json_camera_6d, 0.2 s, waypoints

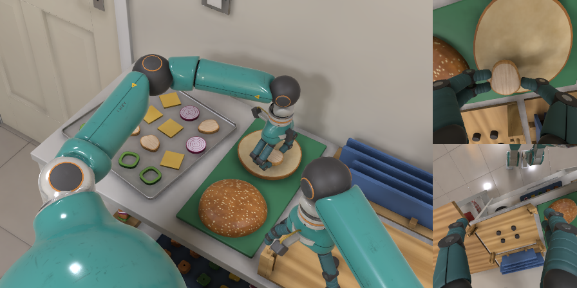R 151 211 1012, -4 67 74, -63 -59 50, 126, tips 0 -75 146, 12 74 147, -12 74 147. L 145 38 1469, -4 67 74, 75 -48 47, 44, tips 0 32 130, 12 -28 130, -12 -29 131. Base. Camera 1168, 4 -67 -74
{"right": {"position": [0.151, 0.211, 1.012], "rotation": [-0.776, 0.446, -0.445, -0.629, -0.593, 0.502], "gripper": 0.126, "thumb": [0.000, -0.075, 0.146], "index": [0.012, 0.074, 0.147], "middle": [-0.012, 0.074, 0.147]}, "left": {"position": [0.145, 0.038, 1.469], "rotation": [-0.665, -0.571, 0.482, 0.746, -0.475, 0.466], "gripper": 0.044, "thumb": [0.000, 0.032, 0.130], "index": [0.012, -0.028, 0.130], "middle": [-0.012, -0.029, 0.131]}, "base": [0.000, 0.000, 0.000]}

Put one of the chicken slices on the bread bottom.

{"right": {"position": [0.151, 0.211, 1.012], "rotation": [-0.776, 0.447, -0.445, -0.629, -0.594, 0.502], "gripper": 0.126, "thumb": [0.000, -0.075, 0.146], "index": [0.012, 0.074, 0.147], "middle": [-0.012, 0.074, 0.147]}, "left": {"position": [0.152, 0.041, 1.469], "rotation": [-0.665, -0.569, 0.484, 0.746, -0.478, 0.463], "gripper": 0.029, "thumb": [0.000, 0.030, 0.129], "index": [0.012, -0.026, 0.130], "middle": [-0.012, -0.026, 0.130]}, "base": [0.000, 0.000, 0.000]}
